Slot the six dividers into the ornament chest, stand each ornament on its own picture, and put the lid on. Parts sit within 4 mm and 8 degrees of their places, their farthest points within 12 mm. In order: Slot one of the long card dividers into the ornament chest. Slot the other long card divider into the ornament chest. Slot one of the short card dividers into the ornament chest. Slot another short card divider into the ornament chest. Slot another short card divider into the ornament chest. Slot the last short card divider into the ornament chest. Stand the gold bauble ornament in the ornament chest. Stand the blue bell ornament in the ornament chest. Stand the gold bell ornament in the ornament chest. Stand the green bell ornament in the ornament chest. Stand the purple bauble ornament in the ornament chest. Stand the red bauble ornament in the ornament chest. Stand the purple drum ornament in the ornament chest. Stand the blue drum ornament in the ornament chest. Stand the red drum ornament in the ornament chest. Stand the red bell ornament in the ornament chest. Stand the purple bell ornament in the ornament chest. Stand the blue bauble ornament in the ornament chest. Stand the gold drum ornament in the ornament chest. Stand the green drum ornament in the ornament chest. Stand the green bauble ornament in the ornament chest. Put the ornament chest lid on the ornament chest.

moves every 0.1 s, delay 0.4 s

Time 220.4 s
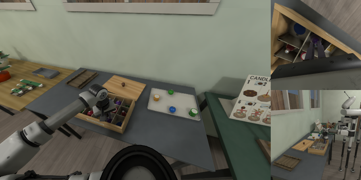C544 R453632324500600500411500455012e406575247

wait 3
R500500501
R500496501
R500491500
R500485500
R500480500
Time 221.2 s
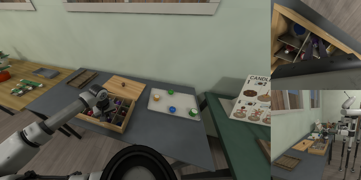C544 R453633324500600500411500455019e406575247

R506477501
R517477503
R532483506
R545492509
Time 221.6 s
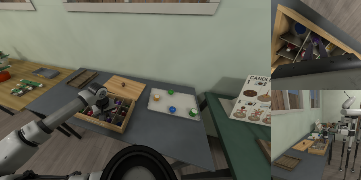C544 R453628324500600500411500455019e406572247

R553498511
R555500511
R555500510
R555500510
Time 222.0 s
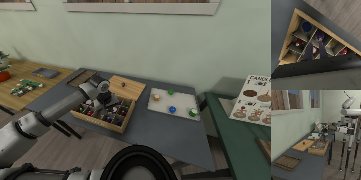C544 R460620326500600500411500455019e407567253

R556500511
R556500511
R555500510501500500503
R555500510
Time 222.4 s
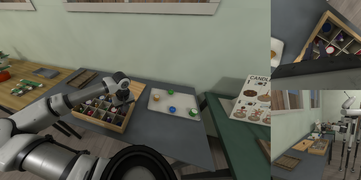C544 R486620330500600499411499455019e413562281

R555500511
R555500511
R555500511
R555500510
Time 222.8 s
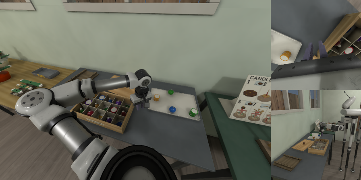C544 R506620334500600500411499455019e423560299

R555500510
R555500511
R553503510
R549509509
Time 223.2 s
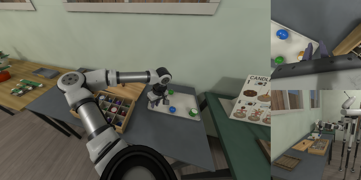C544 R529620338500600500411499455022e442557318

R537513507
R521514504
R508511502
R503508501
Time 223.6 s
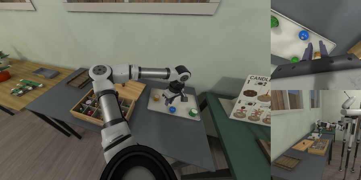C544 R552620342500600499411499455022e463557331

hold
R500502500
hold
R499500500
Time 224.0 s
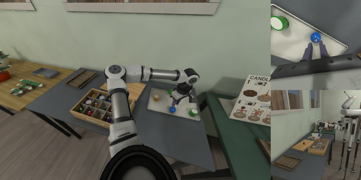C544 R563625344500600499411499455022e474560335

hold
R499503500
R499510499
R499514499500500500497
R500513500
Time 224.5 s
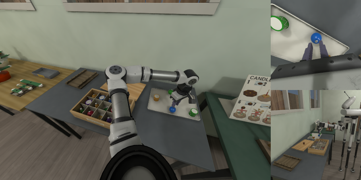C544 R563626344500600499411500455022e474560335

R500509500
R500506500
R500503500
hold
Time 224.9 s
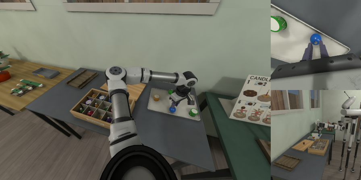C544 R563630344500600500411500455022e474562335

hold
R500500500500500500497
hold
R500500500500500500497
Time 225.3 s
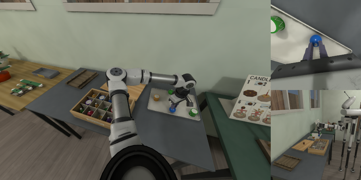C544 R563633344500600500411500455019e474563336

hold
R500500500500500500497
hold
R500500500500500500497
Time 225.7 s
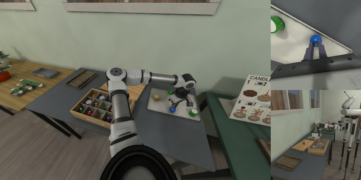C544 R563633344500600500411500455013e474563336

hold
hold
hold
R500490500
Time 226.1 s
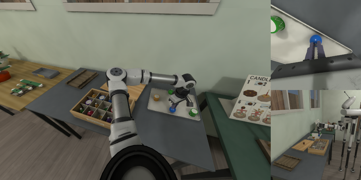C544 R563633344500600500411500455011e474563336

R500479500
R499463500
R496453499
R481456495
R465468490
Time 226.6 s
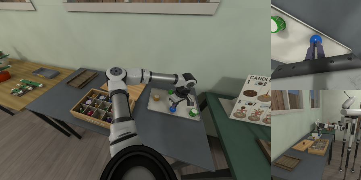C544 R563630344500600500411500455009e474563335

R452483487
R447494485
R445500484
R444501484
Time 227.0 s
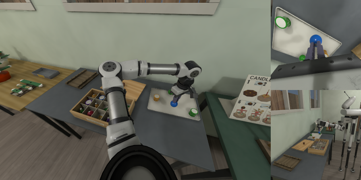C544 R558613343500600500411500455009e470554332

R444501484
R444500484
R444500485
R444500485
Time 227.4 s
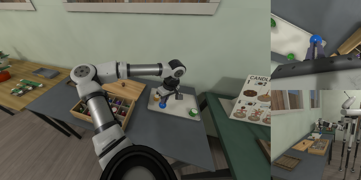C544 R536610337500600500411500455009e449553322

R444500484
R444500484499500500500
R445500484
R445501485
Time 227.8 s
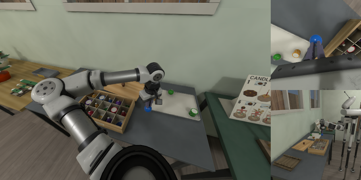C544 R512610330500600501411501455009e429556305

R447503485
R452505486e488506443
R466507490e495492456
R480508495e498493474
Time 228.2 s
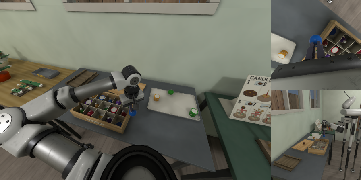C544 R489610324501600500411501455009e413562280

R491507499
R497505500
hold
hold
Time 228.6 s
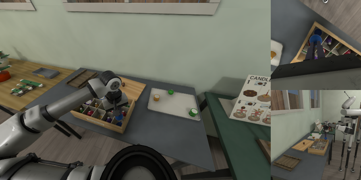C544 R472613319500600500411500455009e407566257

R500500500
hold
R500502500
R499509500
R499519499
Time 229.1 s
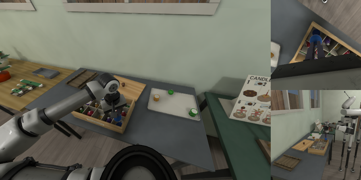C544 R470614319500600500411500455009e407566255

R500528499
R500533500
R500528500
R500520500
R500511500
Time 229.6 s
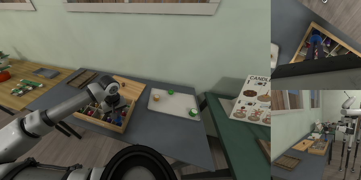C544 R470620319500600500411500455009e407570254

R500506500
hold
hold
hold
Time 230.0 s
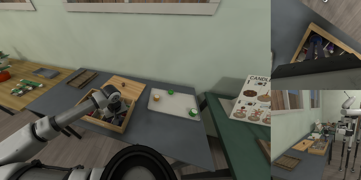C544 R470630319500600500411500455009e406574254

R500500500500500500508
hold
hold
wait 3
R500498500
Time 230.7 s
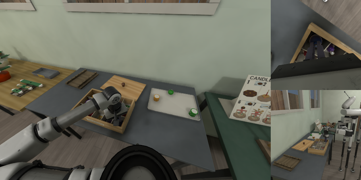C544 R470632319500600500411500455009e406574254

R500493499
R500487500
R500482500
R505479504500500500503
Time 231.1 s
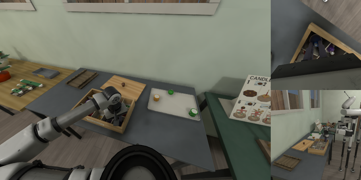C544 R470631319500600500411500455017e406574254

R512478510
R524483519500500500508
R535492528
R542498534500500500505
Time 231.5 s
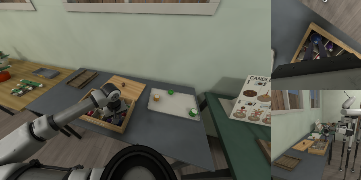C544 R470625319500600500411500455017e406572254

R545501535
R545501534500500500505
R544500535
R544500535501500500505
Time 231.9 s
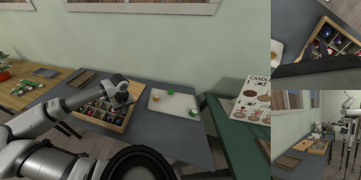C544 R481620328500600500411500455030e409566269

R544500535
R544500534501500500505
R544500534
R544500535501500500506
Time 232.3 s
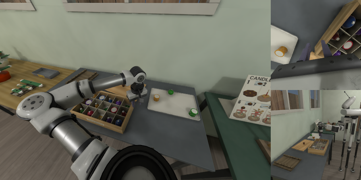C544 R500620342500600499411499455040e420563295

R544501535
R542504533500500500505
R539509531
R530513524
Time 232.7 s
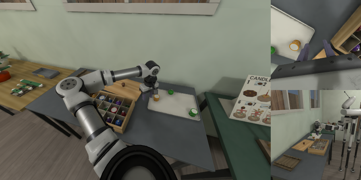C544 R519620357500600500411500455051e436562314

R517514514
R506512506
R501508502
R500504500
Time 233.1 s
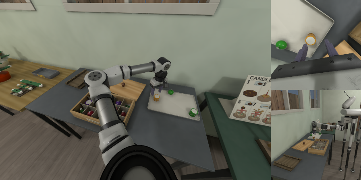C544 R536622370499600499411499455056e454563328

hold
R499500500
hold
hold
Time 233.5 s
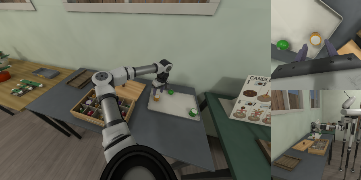C544 R539626372500600499411499455056e460566331

R500507501
R501514502501500500497
R501519502
R500521501
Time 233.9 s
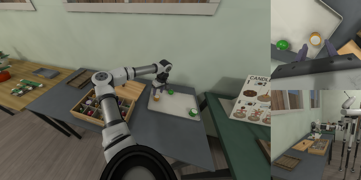C544 R539627372500600500411500455056e459566331

R500518500
R500512500
R500507500
R500504500
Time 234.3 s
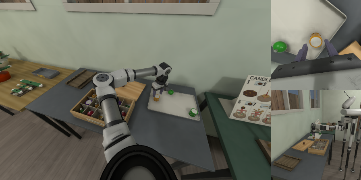C544 R539632373500600500411500455056e459568331

hold
hold
R500500500500500500497
hold
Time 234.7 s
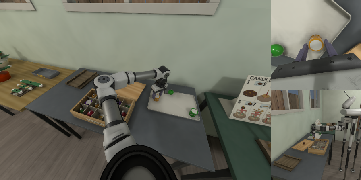C544 R539637373500600500411500455053e459571332

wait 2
R500500500500500500497
hold
R500500500500500500497
hold
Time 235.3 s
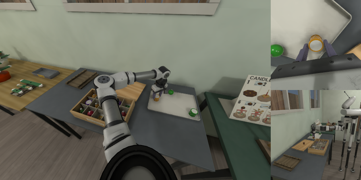C544 R539638373500600500411500455050e459572332

R500500500500500500497
hold
hold
hold
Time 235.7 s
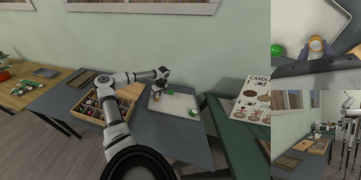C544 R539638373500600500411500455044e459572332

R500491500
R500481500
R499466500
R496456499
R485456494
R472465488
R459480483499500500500
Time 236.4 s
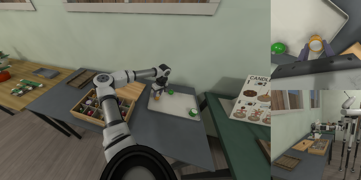C544 R539632373500600500411500455044e459570331

R453493480499501499500
R450500478
R450500478
R450500478
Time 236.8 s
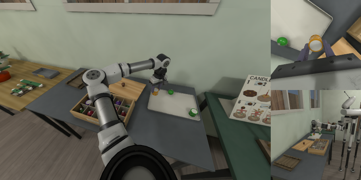C544 R531616370500600501411500455044e454561327

R450500479499501501500
R450500479
R450500479
R450500478500501500500
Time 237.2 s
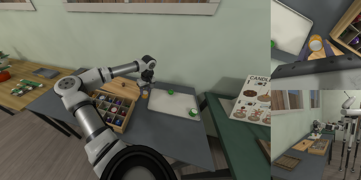C544 R510615361501600501410501455044e436561314

R450500478
R450500479
R450500479499500500500
R450500479499501500500
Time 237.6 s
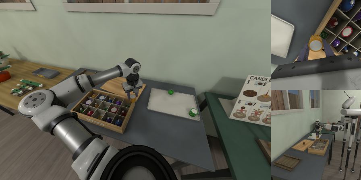C544 R489615352500600500410500456044e421562297

R450500478
R450500478
R451501479
R454503481e496511461
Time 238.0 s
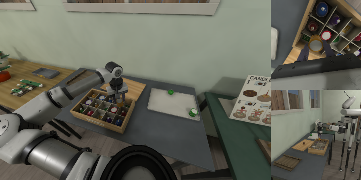C544 R468615343500600500409500457044e411564276

R459506483500501500500
R472508488
R484508493
R494506497
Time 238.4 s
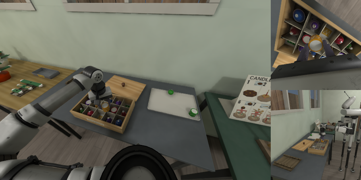C544 R447616334500600500409500458044e407567256

R498504499
R500502500
hold
hold
